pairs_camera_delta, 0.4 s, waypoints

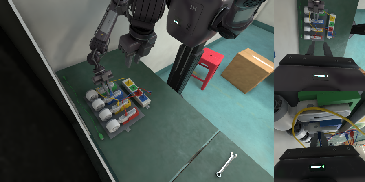R -162 8 812, 36 89 27, 79 -45 42, 11. L -16 -107 503, -20 45 87, 79 -45 42, 29. Base. Camera 734, 7 -61 -79

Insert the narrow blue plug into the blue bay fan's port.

R: position x=+0 y=+8 z=+11 rotation rx=+0.7 ry=+0.0 rz=+0.2 grip=-11 | L: position x=-1 y=+1 z=+0 rotation rx=+0.1 ry=+0.1 rz=+0.0 | base forward=+0 left=+0 turn_left=+0.0
